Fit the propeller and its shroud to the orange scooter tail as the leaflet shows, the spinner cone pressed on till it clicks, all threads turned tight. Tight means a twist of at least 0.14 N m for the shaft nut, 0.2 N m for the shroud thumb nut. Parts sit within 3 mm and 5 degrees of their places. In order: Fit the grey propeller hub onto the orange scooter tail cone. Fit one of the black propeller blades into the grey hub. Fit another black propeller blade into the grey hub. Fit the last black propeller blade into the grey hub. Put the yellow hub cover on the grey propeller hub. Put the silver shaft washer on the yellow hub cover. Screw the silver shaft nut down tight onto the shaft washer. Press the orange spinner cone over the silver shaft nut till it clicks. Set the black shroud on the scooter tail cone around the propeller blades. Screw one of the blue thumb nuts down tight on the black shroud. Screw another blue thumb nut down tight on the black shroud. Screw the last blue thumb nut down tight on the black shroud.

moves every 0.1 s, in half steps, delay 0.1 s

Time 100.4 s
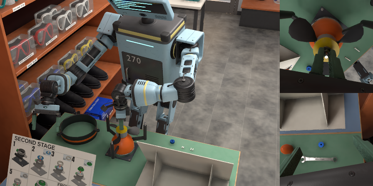C534 R382767570491581442401500515110e406745672 L476775583500600500494500600012e552708572

L500500500500446500500
L500498500500406500500e500500500
L500500500500390500500
L500500500502386499500
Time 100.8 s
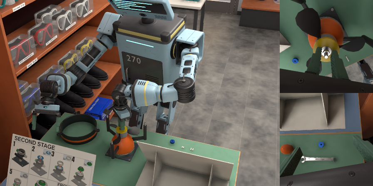C534 R382767570491581442401500515110e406746672 L476775583500600500447500585021e552708572

L500500500502386499500
L500500500500388500500e501506502
L500502500500388500500
L500500500500386500500
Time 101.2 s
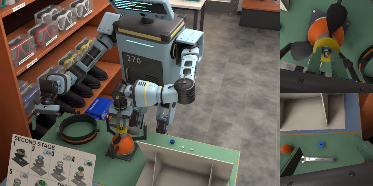C534 R382767570491581442401500515110e406745672 L476775583500600500401500515021e552710572

L500502500502386499500e500508500
L500500500502386499500
L500500500502386499500
L500500500500386500500
